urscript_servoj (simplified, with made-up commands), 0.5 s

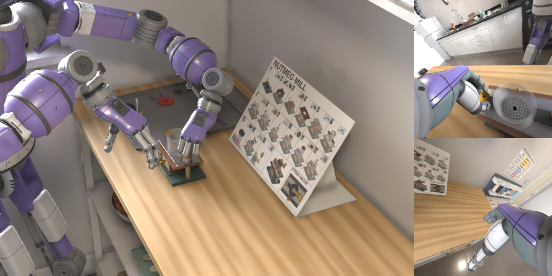R joints 89 50 -61 124 -122 96 -116, 458 -154 315, 0 0 -100, 100 0 0, 96, tips 15 -12 123, 21 106 124, 4 106 125, -13 107 122. L joints 78 47 -81 75 115 -71 -73, 444 192 90, -16 1 -99, 7 100 0, 20, tips 15 -30 124, 24 -66 125, 6 -65 125, -10 -40 62. Torso joints 516. Base. Camera 1050 -1219 1120, -31 79 -54, 93 36 0
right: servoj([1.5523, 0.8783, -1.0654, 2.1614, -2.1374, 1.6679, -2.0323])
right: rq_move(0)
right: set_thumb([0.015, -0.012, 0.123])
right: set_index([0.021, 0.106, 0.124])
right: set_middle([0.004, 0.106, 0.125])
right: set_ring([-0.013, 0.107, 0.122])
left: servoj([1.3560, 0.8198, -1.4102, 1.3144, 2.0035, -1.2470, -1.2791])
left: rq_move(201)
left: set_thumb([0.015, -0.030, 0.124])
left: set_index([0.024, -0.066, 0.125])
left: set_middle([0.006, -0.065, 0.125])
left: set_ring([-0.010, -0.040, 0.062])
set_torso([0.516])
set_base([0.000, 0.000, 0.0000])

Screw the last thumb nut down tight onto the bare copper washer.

right: servoj([1.5496, 0.8786, -1.0668, 2.1625, -2.1384, 1.6663, -2.0309])
left: servoj([1.4747, 0.4478, -1.5513, 0.9743, 1.8063, -1.8342, -2.2061])
left: rq_move(241)
left: set_thumb([0.017, -0.043, 0.120])
left: set_index([0.023, -0.059, 0.124])
left: set_middle([0.006, -0.059, 0.123])
left: set_ring([-0.010, -0.041, 0.057])
set_torso([0.517])
set_base([0.000, 0.000, 0.0002])
